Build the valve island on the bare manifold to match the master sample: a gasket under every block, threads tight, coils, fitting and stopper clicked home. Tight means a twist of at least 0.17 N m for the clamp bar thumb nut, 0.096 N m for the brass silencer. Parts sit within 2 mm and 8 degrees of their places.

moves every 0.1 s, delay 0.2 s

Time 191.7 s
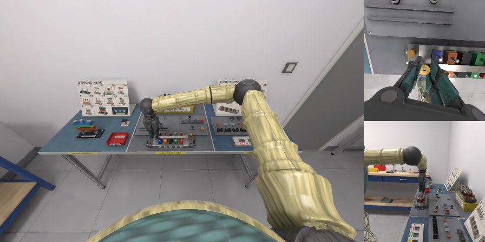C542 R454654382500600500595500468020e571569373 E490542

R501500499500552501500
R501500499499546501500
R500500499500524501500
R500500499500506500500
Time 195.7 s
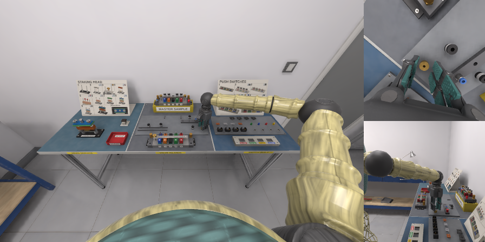C542 R538662413500600500450500586035e634578346 E490542

hold
hold
R499500500
R499504500
R499509499
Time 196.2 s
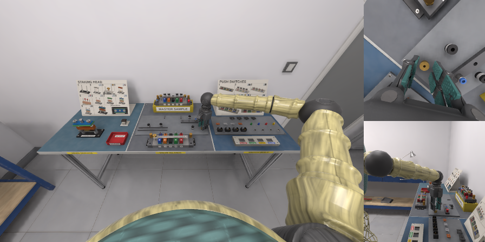C542 R538662413500600500450500586035e634577345 E490542

R499510499
R499507500
R499503500
hold
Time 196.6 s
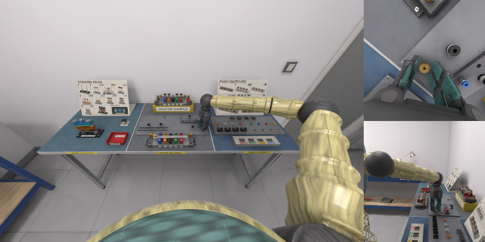C542 R538665413500600500450500586035e634578346 E490542

R500500499500500499478
hold
hold
R499499500
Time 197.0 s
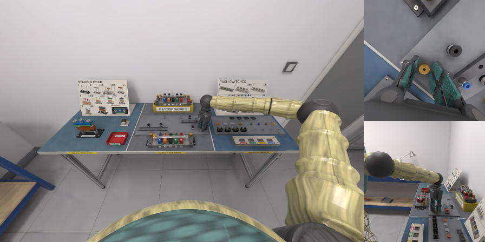C542 R538666413500600500450500586035e633579346 E490542

hold
hold
R500500500500500500490
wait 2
R499499499
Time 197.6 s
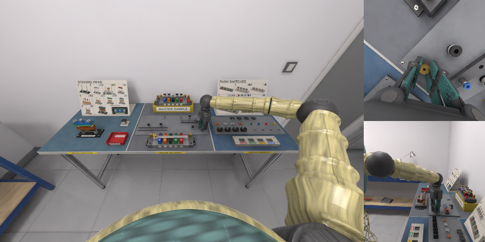C542 R538666413501600500450500586021e633578346 E490542

hold
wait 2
R499489499500498500500
R497478498500495500500e504494497
R491469493500487500500
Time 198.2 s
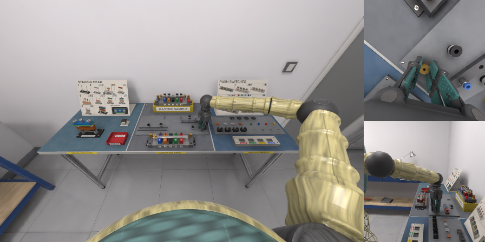C542 R538666413501600500450500586020e633578346 E490542

R486466487500477500500
R480470482500467500500e496487502
R477477479499461499500e496494503
R476486477499458499500e492497506
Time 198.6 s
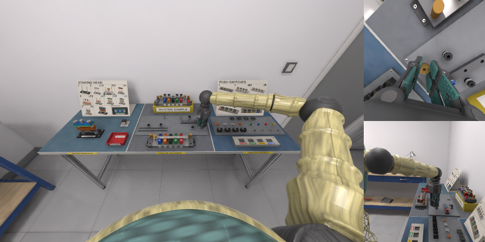C542 R534656410500600500434500575020e634575346 E490542

R475489477500456500500e491493506
R474494476500456500500e490496507
R474496476499456500500e489499508
R474498476499456499500e488499509
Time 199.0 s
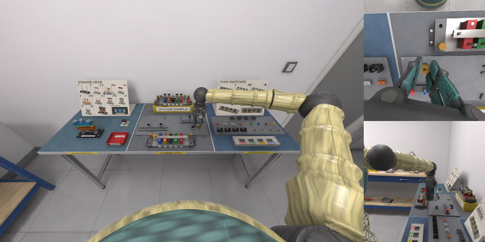C542 R524648400500600500402500522020e631571348 E490542

R475500477500456499500e487499509
R476499478500458500500e486499509
R478500479499462500500e488499508
R483502484499470500500e489501507
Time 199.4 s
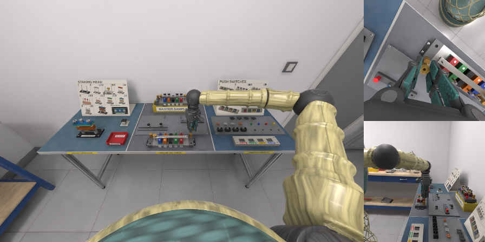C542 R514646390501600500410501457020e626570351 E490542

R488503489500479500500e492502505
R494502495500490500500
hold
hold
